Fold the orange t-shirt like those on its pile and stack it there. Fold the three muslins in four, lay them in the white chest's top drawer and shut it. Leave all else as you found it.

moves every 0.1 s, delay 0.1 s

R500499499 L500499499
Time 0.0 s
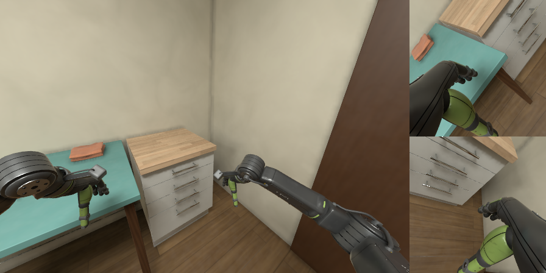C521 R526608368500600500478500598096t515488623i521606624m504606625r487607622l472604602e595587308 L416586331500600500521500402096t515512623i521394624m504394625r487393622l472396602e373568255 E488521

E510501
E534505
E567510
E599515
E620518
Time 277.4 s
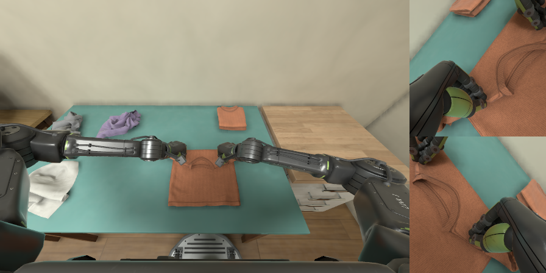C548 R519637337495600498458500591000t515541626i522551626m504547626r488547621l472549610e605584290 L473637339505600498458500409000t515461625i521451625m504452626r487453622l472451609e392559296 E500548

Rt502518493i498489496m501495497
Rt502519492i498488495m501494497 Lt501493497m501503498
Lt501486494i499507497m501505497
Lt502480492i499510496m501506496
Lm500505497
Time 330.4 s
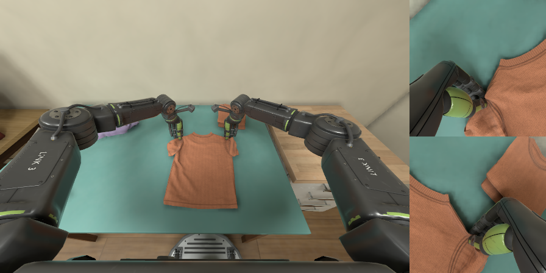C548 R528635374493592462500538593000t516538625i520552626m504548626r488547621l472549609e580566311 L467635374507592462500462407000t516461625i521447626m505450627r488454622l472451609e418560311 E500548

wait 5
Rt501519493i500488496m500495498r500501501l500501500 Lt501481493i499510496m500506497r500498500l500499500
R500499500t500508496i501498498m500504499r499508501l499508501 Lt500492496i500502498m499498498r499493500l498492501
Rt499493499i501511501m500516500r500513501l498514501 L500499500t500507499i500490500m499491498r499483501l499485501
Rt499486500i500512499m501520500r500517500l500520500 Lt499515499i500484499m500479501r500481501l500478500
R500498499t499483500i499517499m500517500r501512500 Lt499517500i499484500m500482500r501487500l501484499
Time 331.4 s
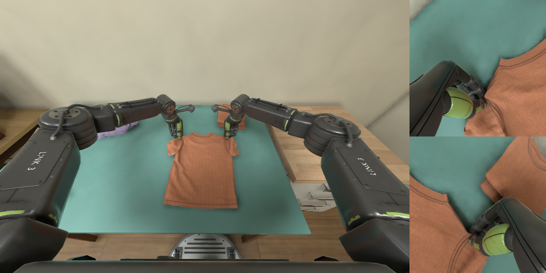C548 R528635375493592463500538593000t516539624i521554626m504552625r487554622l471556610e580566311 L467635375507593463500463407000t516461624i521445626m504446625r487447622l471444610e418560311 E500548

Rt500489500i500511499m500510500r500508499 L501498500t500511500m500489500r501492499l501492499
R500499500t500496500i500506500m500504500r500506500l501504499 Lt500504500i500497500r500495499l501497499
R500499500e496496502
Rr500503500e496497502 L500499499
Rl500501500
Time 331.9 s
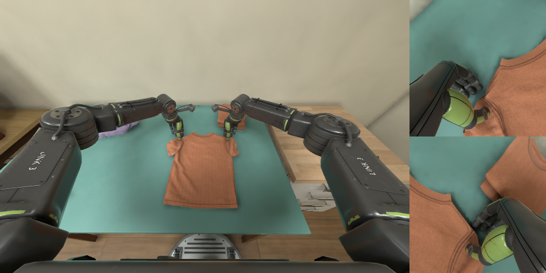C548 R528635375493592462500538593031t515524624i521570625m504570625r488569622l472571609e579566311 L467635375507592463500462407031t515477624i521430625m504430625r488431622l472428609e418560311 E500548

hold
R500499499 L500499499
hold
hold
R499487501502498499500 L499492503502501500500
R499476503505496498500 L498485506504503500500
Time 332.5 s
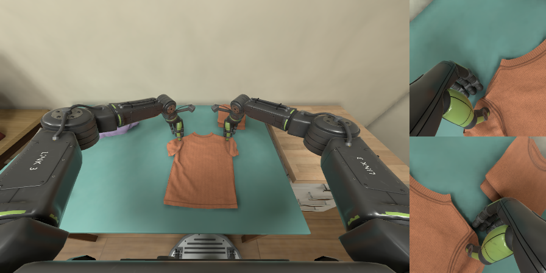C548 R528635375493593463500537593031t515524625i521570625m504570625r488570622l472572609e579566311 L467635375507593463500463407031t515477624i521430625m504430625r487430622l472428609e418560311 E500548

R498473502506494499500 L498482505506506501500
R496475497506493499500 L498483502507508501500
R494480490507490499500 L496484498507511501500
R491485483506487499500 L494486495506513501500
R489489475505485499500 L494489493505514501500
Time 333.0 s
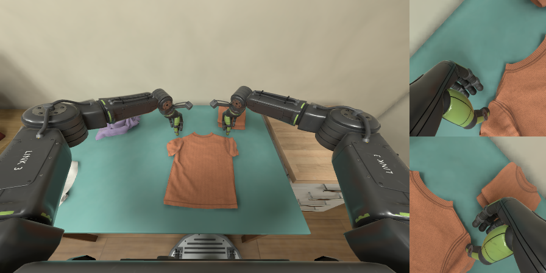C548 R526623374500597474486526596031t515524625i521570625m504570625r488570622l472572609e584560310 L465627378500596474486474405031t515477624i521430625m504430625r487430622l472428609e414556310 E500548

R487490469505484499500e514494494 L494491492505516500500
R485491465505483500500e515493493 L493491492505517500500
R483493463504483501500e512497494 L493492491504517500500
R483496462503483501500e509500495 L493494490504517499500
R482496463503484501500e507501496 L494496491504516498500
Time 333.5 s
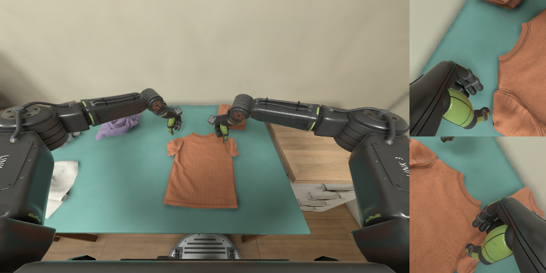C548 R518619357508598485457517589031t515524625i521570625m504570625r488570622l472572609e592557307 L461623374493598484457482412031t515477624i521430625m504430625r487430622l472428609e405555306 E500548

R482498465503484502500e505502497 L494498491503515498500
R481499467503485503500e503503498 L494499491503515498500
R480499469503486503500e500502500 L495499491503515497500
R478500468502486503500 L495500491503515497500
R475501467502486503500 L495501490503515497500
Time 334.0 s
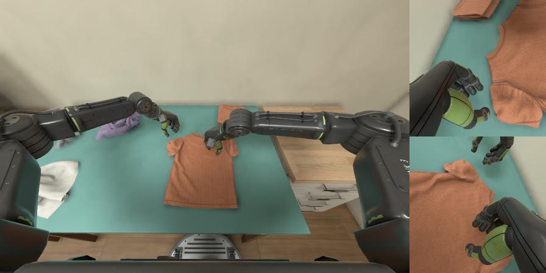C548 R508619339507600493433510573031t515524625i521570625m504570625r488570622l472572609e595557305 L458622370493599492432490427031t515477624i521430625m504430625r487430622l472428609e397556300 E500548

R473502467503485503500 L495500490503515497500
R473502467502486503500 L495501490502515497500
R472502467502486503500 L495502490502515497500e494506494
R471503469502486503500 L496502491502514497500
R471504470501486503500 L497503490501513498500
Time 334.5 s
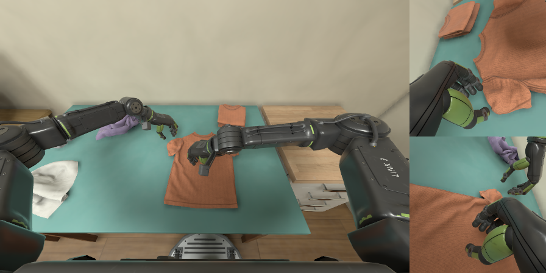C548 R492620321503600499415503552031t515524625i521570625m504570625r488570622l472572609e589561308 L455623366498600499414498449031t515477624i521430625m504430625r487430622l472428609e392561296 E500548

R472504470500486502500 L498503490500512498500
R472504471500486501500e474503509 L498503491500512499500
R471506473500486501500e472502509 L499503492500511500500
R471509475500487501500 L500505492500510500500
R472513476500487500500 L501507492500510500500
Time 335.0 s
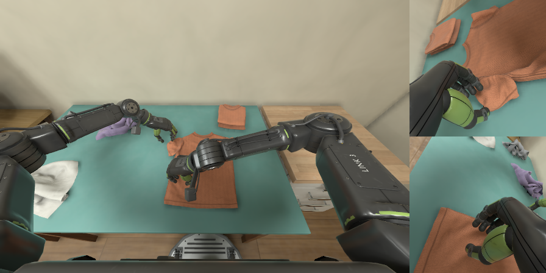C548 R477623307501600500405501530031t515524625i521570625m504570625r488570622l472572609e575565313 L454625362500600500405500468031t515477624i521430625m504430625r487430622l472428609e391564294 E500548

R473514477500487500500 L501507493500509500500
R478512482500489501500 L501506494500506500500
R485508488500493501500 L501504495500504500500
R494504494500497500500 L501501497500502500500
R499500497
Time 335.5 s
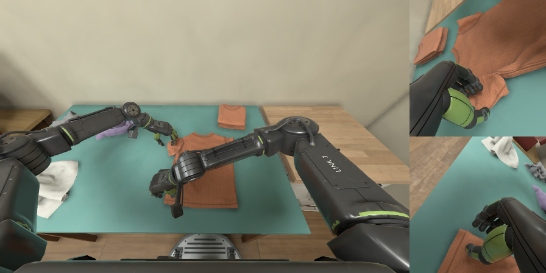C548 R464630297501600500400501509031t515524625i521570625m504570625r488570622l472572609e561569315 L455630358500600500402500482031t515477624i521430625m504430625r487430622l472428609e392567294 E500548

R501499499500500501500
hold
hold
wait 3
R502499500
hold
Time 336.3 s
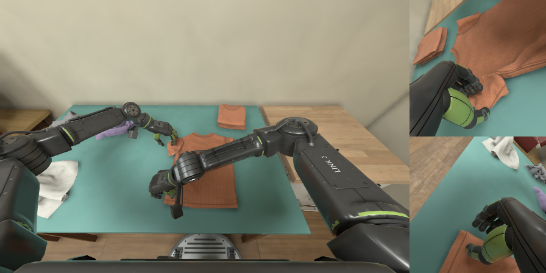C548 R464630297500600500400500508031t515524625i521570625m504570625r488570622l472572609e561570315 L454630358501600500402500482031t515477624i521430625m504430625r487430622l472428609e392567294 E500548

hold
hold
R500502499 L501501499
R499505498 L501504499
R499507497 L501508499
R499509497 L501510499
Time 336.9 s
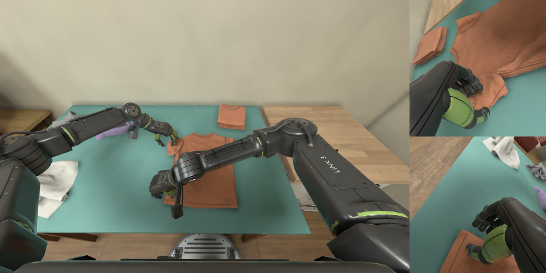C548 R464632297500600500400500508031t515524625i521570625m504570625r488570622l472572609e560571315 L454631358501600500402500482031t515477624i521430625m504430625r487430622l472428609e392568294 E500548

R499510497 L502510499500501501500
R498509497 L502509499
R499507498 L502508498
R500505498 L501505499
R500502498 L501501499501500500500
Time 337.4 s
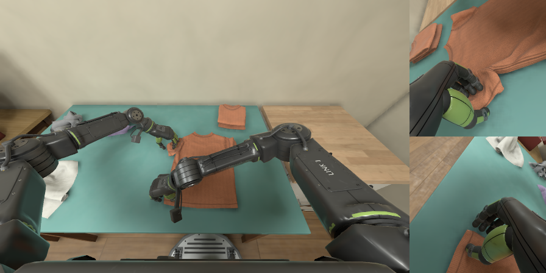C548 R463637296500600500400500508031t515524625i521570625m504570625r488570622l472572609e559575314 L455636358500600499401500483031t515477624i521430625m504430625r487430622l472428609e393570295 E500548

hold
L500500499
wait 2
R501500499
R501501499 L500501499
R501502500 Li500499500
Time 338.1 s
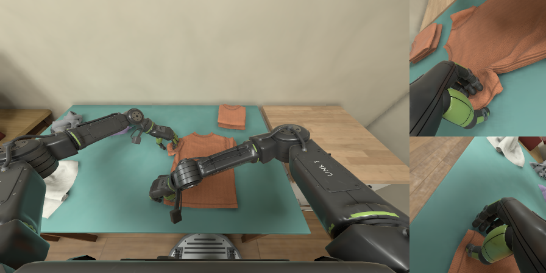C548 R462638296500600500400500508031t515524625i521570625m504570625r488570622l472572609e559575313 L455637358500600500401500483031t515477624i521431625m504430625r487430622l472428609e393571295 E500548

R501502500
Lm501500501
L501501499
Rt500501500
hold
Li499500501
hold
Rt500506500i500495500m500495500r500495500l500495500 Lt500495500i500504500m499505500r500505500l500505500
Li500506500
R502501499i500495500m500495500r500495500l500495500 L501502499i500506500m500505500r500505500l500505500
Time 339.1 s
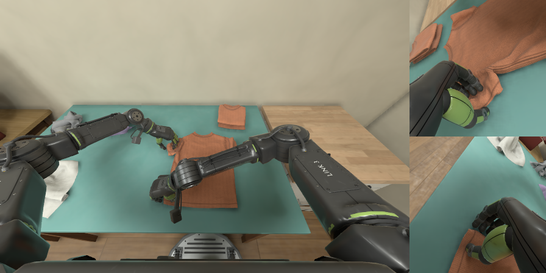C548 R462638296501600500400501508027t515525625i521568626m504568626r488568622l472570609e559576314 L455637359500600501401500483027t515474624i521432626m504433625r487432622l472430609e393571295 E500548

Rt500506500i500494500m500495500r500495500l500495500 L502501499t500496500i500506500m500505500r500505500l500505500
R503501499t500505500i500495500m500495500r500495500l500495500 Lt500496500i500506500m500505500r500505500l500505500
Rt500505500i500494500m500495500r500495500l500495500 L501502499t500496500i500506500m500505500r500505500l500505500
R502501499t500506500i500494500m500494500r500495500l500495500 L502501499t500496500i500506500m500505500r500505500l500505500
R502501499t500506500i500494500m500494500r500495500l500495500 Lt500496500i500506499m500504500r500505500l500505500
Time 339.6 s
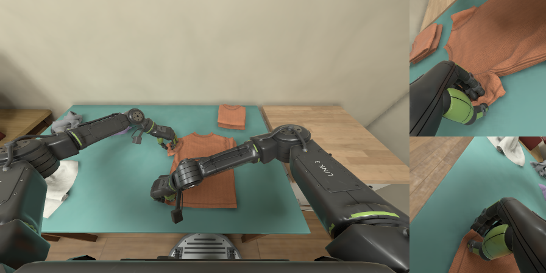C548 R463638296500600500400500508014t515531625i521560626m504561626r488561622l472563609e559575314 L455637359500600500401500483013t515469624i521441626m504440625r487439622l472437609e393571295 E500548

R502501499t500507500i500494500m500494500r500495500l500495500 L501502499t500496500i500506499m500504500r500505500l500505500
R502502499t500507499i500494499m500494499r500495500l500495500 L502501499t500495500i500506500m500504500r500505500l500505500
R502501499t500507499i500494499m500494499r500495500l500495500 L502501499t500495500m500504501r500505500l500505500
R502501499t501507500i500494499m500494500r500495500l500495500 Lt500494500i500505500m500504501r500505500l501505500
Rt501502499m500495500r500495500l501495500 Lt500494499i500504498m500505500r500506500l501505500
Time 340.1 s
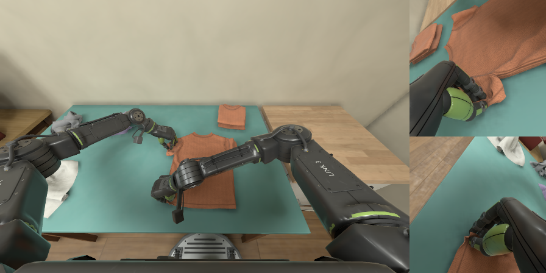C548 R464638296500600500400500508000t514537625i521552626m504552626r488552622l472555609e560575314 L456637359500600500401500483001t515464625i521449626m504447625r487447622l472446609e394571296 E500548

Rt501505499i500497499m500498499r500495500l501495500 Lt500492499i500504499m500505500r500505500l500505500
Rt501513496i499493498m500495498 Lt500493498i500503499m500501499
Rt502521494i499491497m501495497 Lt501486496i499506498m500502499l500502500
Rt502524492i498489496m501493497 Lt501479492i499510496m501504497
Rm501493496 Lt502478492i499511496
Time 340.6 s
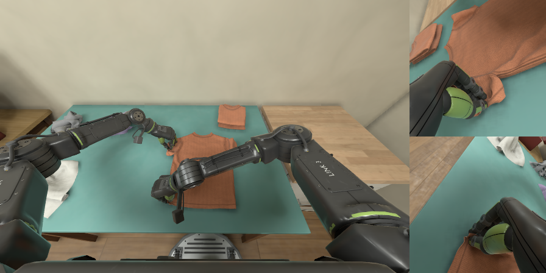C548 R464638296500600500400500508000t515538626i522551626m504552627r487547622l473549609e560575314 L456637359500600501401500483000t515463625i521450625m504450625r487453622l472451609e394571296 E500548

R502500499500500501500t502523491 L502498499499500501500
R502498499500500502500 L503493498499501502500
R503494500500500503500 L505486498500501503500
R505491499500500505500 L507480498500501504500t502480492
R506489498501499506500 L509478498499502504500
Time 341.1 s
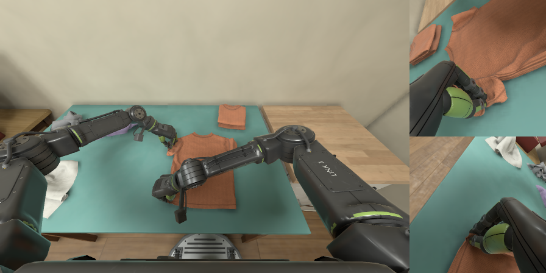C548 R464636296497600500400497508000t514538626i520552626m504552626r488547622l473549609e562576313 L457633358497600500401497484000t515461625i522451625m505451625r487453622l472451609e394569296 E500548

R506489498501499506500 L511479499499502504500
R506490499500499506500 L511481499499501505500m500505498
R507492499500500506500 L512483498499502505500
R508492499501500506500 L515484499499502505500i498510496
R509492498501499506500 L516485499499502505500e514487512
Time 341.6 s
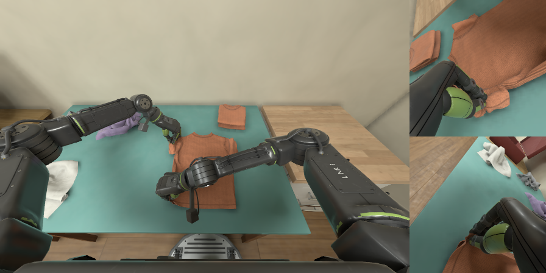C548 R467632295485599501401485507000t514538626i520552626m504552626r488547622l473549609e571577311 L462623358488599498402488488000t514460625i522452625m504450625r487453622l472451609e398563300 E500548

R510493499500499507500 L518485499500502504500
R511494499500499507500 L520486499500502504500
R509495499500499506500 L518489499500502504500
R507496499500500504500 L514493499500501503500
R504497499500500502500 L508496499
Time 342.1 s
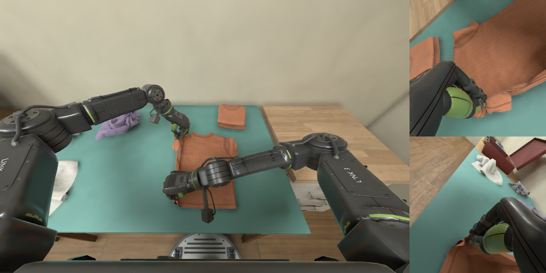C548 R471628295474597501404474505000t514538626i520552626m504552626r488547622l473549609e580578308 L471616358480598498402480491000t514460625i521452625m504450625r487453622l472451609e405557306 E500548

R502499498500500501500 L503498499
L501498499
R500499499
hold
hold
hold
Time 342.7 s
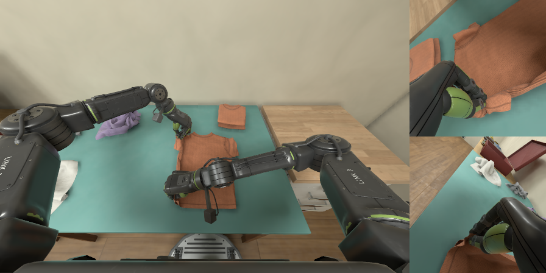C548 R472628295473596501404473506000t514538626i520552626m504552626r488547622l473549609e582578307 L473616358479598498403479491000t514460625i521452625m504450625r487453622l472451609e406557307 E500548

L501500499
hold
hold
L501499499500501501500
R503500499501500502500 L506499499500501502500
R505500499501499504500 L511499499500501503500
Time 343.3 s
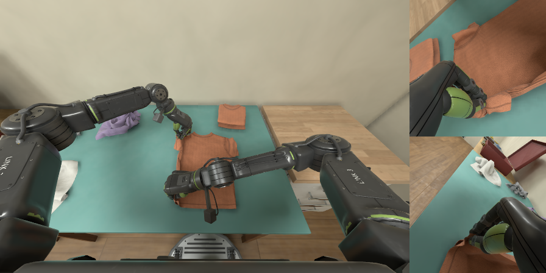C548 R472628295472596501404472505000t514538626i520552626m504552626r488547622l473549609e583578307 L473616358478598498403478492000t514460625i521452625m504450625r487453622l472451609e407557307 E500548

R508500499501499505500 L516500499500501504500
R509501499500499506500 L519501499500501504500
R509501499500499506500 L520502499500501505500
R508501499501499506500 L519502499500502505500
R507502498501500506500 L518503499500501505500e524496509
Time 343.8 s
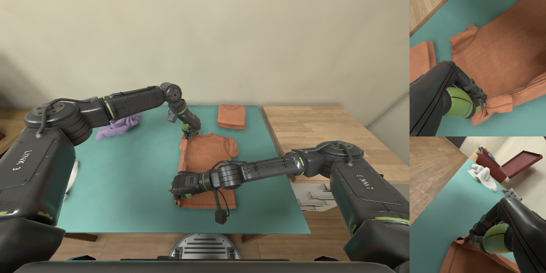C548 R476628295463593502407463503000t514538626i520552626m504552626r488547622l473549609e589581303 L482617358471596498405471494000t514460625i521452625m504450625r487453622l472451609e415556311 E500548

R507502498500500506500 L516504499500501505500
R507503499500500506500 L515505500500501504500
R506504498500500505500 L514508499500501504500
R505503499501500505500 L514509499500501504500
R505504499500500505500 L513510499500501504500
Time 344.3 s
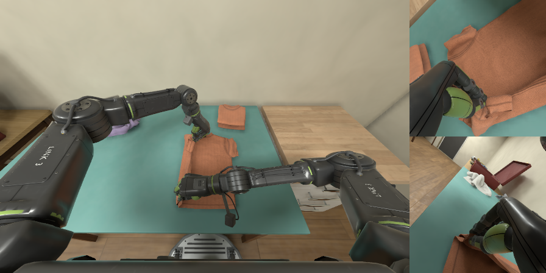C548 R479631295453588502412453503000t514538626i520552626m504552626r488547622l473549609e596585297 L490622358462593498407462496000t514458624i521453625m504450625r487453622l472451609e427556314 E500548

R505505499500500505500 L512512499501501504500
R505506499500500505500 L511514499501500504500
R504506498500500504500 L511516499500500504500
R503506499500500504500 L510516499500501504500
R502505499501500503500 L507513499500501503500
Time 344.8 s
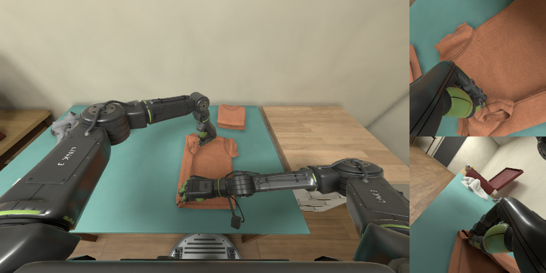C548 R481634295445583502417445503000t514538626i520552626m504552626r488547622l473549609e600587292 L496630358455589498411455497000t514458624i521452625m504450625r487453622l472451609e437560316 E500548

R501503499501500502500 L504509499500500502500
R500501499500500501500 L501504500
hold
L499499499
hold
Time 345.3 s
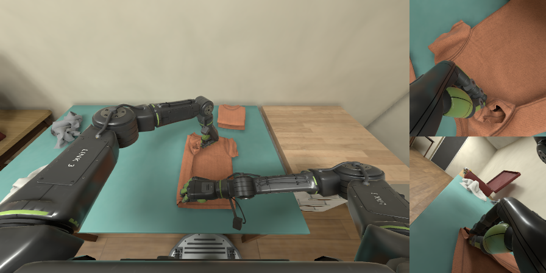C548 R482635295442582502418442503000t514538626i520552626m504551626r488547622l473549609e601589291 L498633358453588498412453497000t514458624i521452625m504450625r487453622l472451609e442562316 E500548

hold
hold
R498499499 L498499499
hold
R498500499
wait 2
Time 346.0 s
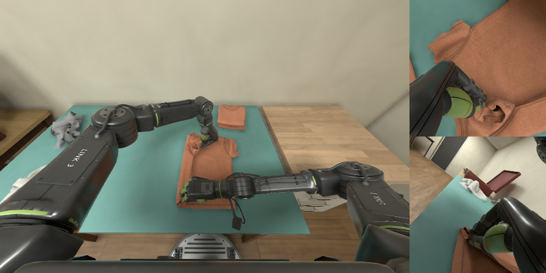C548 R481635295443582502418443503000t514538626i520552626m504552626r488547622l473549609e600589291 L498633358453588498412453497000t514458624i521452625m504450625r487453622l472451609e442563316 E500548

hold
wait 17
R501499498 L501499499
R503499498 L504500500
R505499498 L505500499
R505499499 L505500499
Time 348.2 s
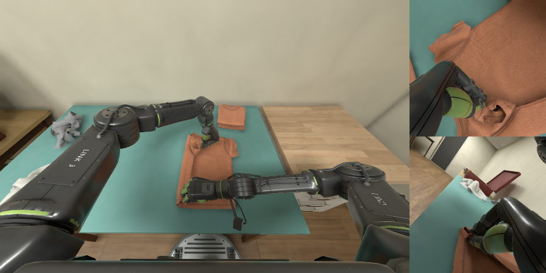C548 R482635295443582502418442503000t514538626i520552626m504551626r488547622l473549609e601589291 L499634359453588498412453497000t514458624i521452625m504450625r487453622l472451609e443563316 E500548

R504500499 L505500499
R503500499 L504500499
R502499498 L502500499
hold
R499499499
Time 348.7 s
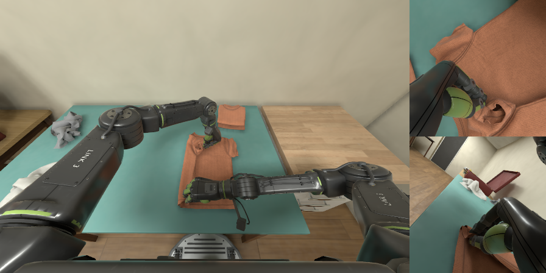C548 R484635294443582502418442503000t514538626i520552626m504552626r488547622l473549609e603587290 L501634359453588498412453497000t514458624i521452625m504450625r487453622l472451609e446563316 E500548

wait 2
Rt503514495i501494498m500498498r499505500l499505501 Lt502491496i499500500m500499499r499494501l499494501
Rt502499498i501508501m500509499r500513500l498513501 L499498499501499499500t501507500i501489502m500489500r499484501l498485501
R500498499t501489499i501515501m500517501r499520500l499519500 Lt501518500i501479500m500485500r500478500l499478500
Rt501486499i500516499m500515500r500516500 L499498499500500499500t501521501i501481501m500481500l500483500e499497500
Ri500512499r501509500l501508499 L499498499500500498500t500515500i499485499m500487500r501490499
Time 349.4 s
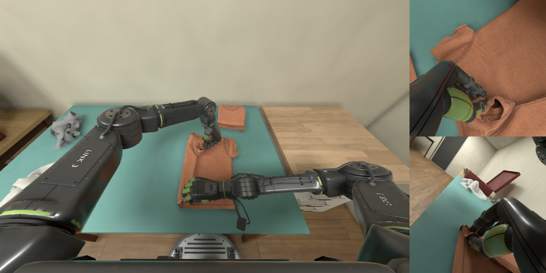C548 R484635295443582502418442503012t515534624i521561627m504563626r487562622l471563610e603587290 L501634359454589499411454496013t515468624i522440627m504438625r487436622l471434610e445563316 E500548

Rt500495500i500504499r501504500l501504500 Lt500506500i499493499m500493500r501495499l502495499
L500498499500500499500i499497499
R499498499 L500498499500500499500
R500498499499500500500 Ll500499500
L499498499500500499500
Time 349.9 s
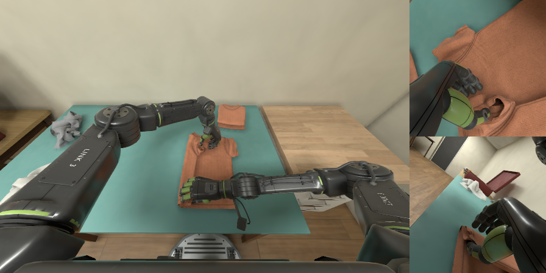C548 R484634294443582502418442503027t515526624i521568626m504568626r488568622l472570610e603587290 L501633359455590498411455497034t515478624i521429625m504429625r488428621l473427609e444562316 E500548

hold
hold
R502499499 L498494499501500496500
R506499499501499500500 L497489500501500491500
R509498499 L494485501500500487500
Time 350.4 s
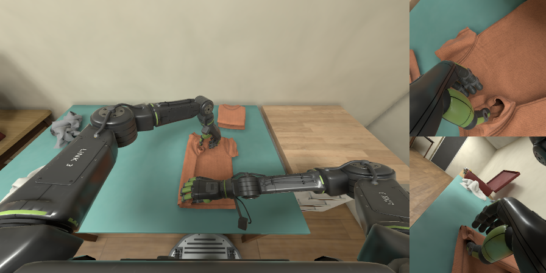C548 R485634294442582502418442503027t515526624i521568626m504568626r488568622l472570610e603586290 L501632359460592499408460496034t515478624i521429625m504429625r488428621l472426609e441562316 E500548

R510496500 L493485500500500484500
R511495500500500499500 L491489500501500484500
R511494501500501497500 L488494501501500484500
R509489505500503494500 L484497501500500484500
R508484510499504490500 L479499501500500484500e469514488
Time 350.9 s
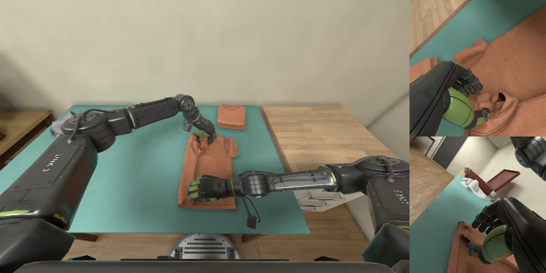C548 R492632295445583503417445503027t515526624i521568626m504568626r488568622l472570610e608579290 L498627360488599500401488496034t515478624i521429625m504429625r488428621l472426609e425565313 E500548

R508480513499506486500 L476501501500500485500
R507479515499507485500 L476501501500500487500
R508481516498507486500 L481502500500500490500
R510485516498506487500 L489502500501500492500
R512488516498506490500 L495502500501500495500
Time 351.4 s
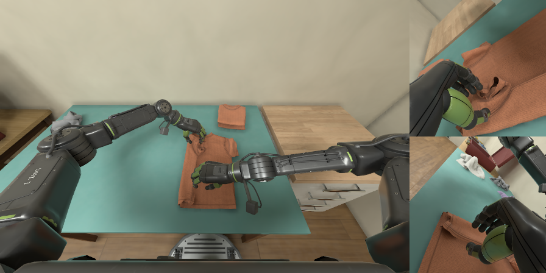C548 R498622304468595505407467515027t515526624i521568626m504568626r488568622l472570610e608564294 L488627361513599501401513497034t515478624i521429625m504429625r488428621l472426609e411573306 E500548

R513490516499505492500e497469506 L499503499500500497500
R514492516499505492500 L500503499500500497500
R514493516498505493500 L500504499
R514494515498505493500 L500505499500500498500
R515494515499504494500 L501505498500500498500
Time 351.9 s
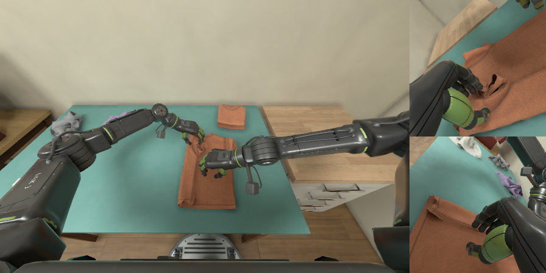C548 R506618313483598504405482526027t515526624i521568626m504568626r488568622l472570610e607548297 L487630361519598501402519497034t515478624i521429625m504429625r488428621l472426609e409577304 E500548

R517495516499504495500 L501505498
R517496516499504495500 L502505499500500499500
R514498513499504496500 L502504499
R510499508 L501503499
R505499504e502502498
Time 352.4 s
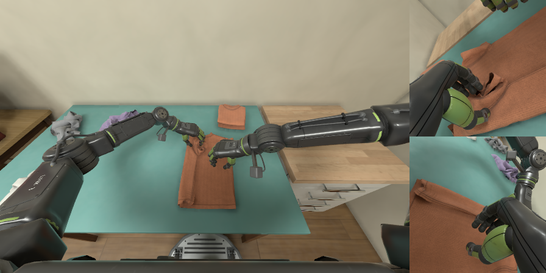C548 R515617322492600503406491533027t515526624i521568626m504568626r488568622l472570610e607539295 L488633361521598501402521497034t515478624i521429625m504429625r488428621l472426609e410580303 E500548

L500500499
hold
hold
R505499500500501499500 L505499499
R511498502e508504493 L511499499
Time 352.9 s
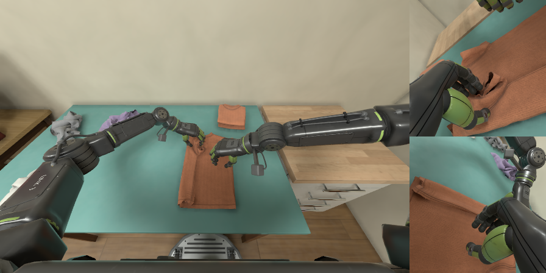C548 R516617322492600503406491533027t515526624i521568626m504568626r488568622l472570610e608539294 L489633361521598501402521497034t515478624i521429625m504429625r488428621l472426609e410580303 E500548

R517497504499501499500e512507489 L517499499
R521498506e512505488 L521499500
R521498507499500498500e512502488 L521499499
R521498507e508502490 L519499499
R521498508499500498500 L519500499
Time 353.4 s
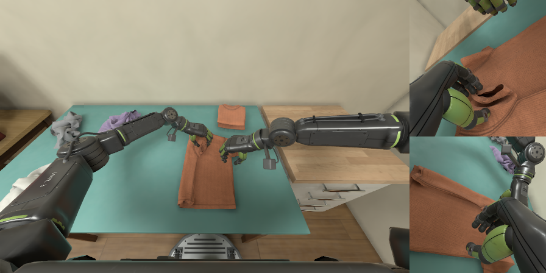C548 R526616326494600502406494535027t515526624i521568626m504568626r488568622l472570610e614541288 L498634361521598501402521497034t515478624i521429625m504429625r488428621l472426609e415580306 E500548

R522498509499499497500 L519499500
R521499509499499497500 L519500499
R521499511500499497500 L519500499e516497506
R520499511500498498500 L516500499e514497505
R519499509499498498500 L511499499500499500500
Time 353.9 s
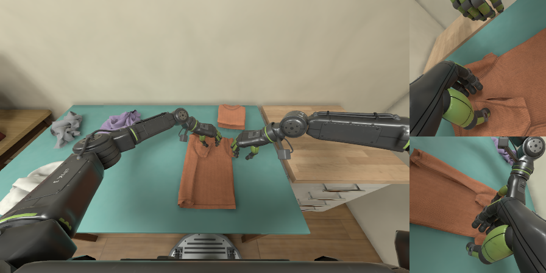C548 R538616332499600501406499533027t515526624i521568626m504568626r488568622l472570610e618544283 L509634361521598501402521497034t515478624i521429625m504429625r488428621l472426609e423580309 E500548

R517499508499498499500 L505498497500499501500
R516499508500498499500 L500493497
R515499507 L497487494500499502500
R514499506500498500500 L495481492500498504500
R513498506500498500500 L493475490500498506500
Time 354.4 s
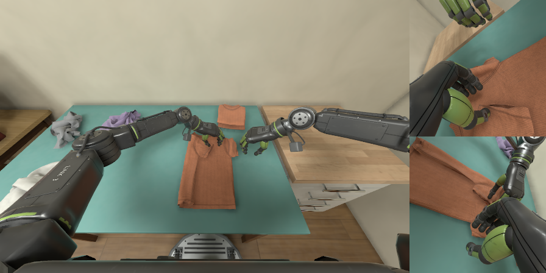C548 R548616336500600499405500530027t515526624i521568626m504568626r488568622l472570610e620546280 L511631359518598501402518495034t515478624i521429625m504429625r488428621l472426609e424578310 E500548

R512499505500498500500 L492472489499498506500
R508499503500498500500 L492477490499498505500
R504499502 L492483492500498504500
R501499501 L495490495
hold
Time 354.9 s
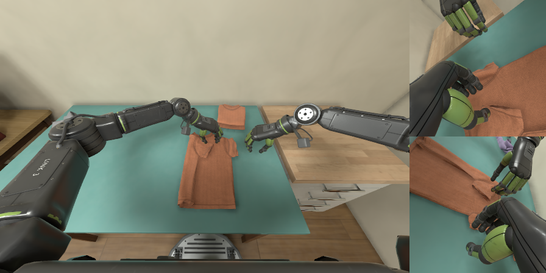C548 R553616339500600499404500527027t515526624i521568626m504568626r488568622l472570610e621548279 L507620355508600501401508491034t515478624i521429625m504429625r488428621l472426609e418567311 E500548

hold
R499499501501499500500t500497500i500503500m500502500r500503500l500503500 L500499490i500501500r500502500l500501500e497496500
R498499503 L500499481t500495499i500503499m500501500
R497499505500498499500 L500498473500500501500t500499500i500501500m500499500
R495500507500498499500e492497512 L501498467t500494499i500503499m500501500l500501500
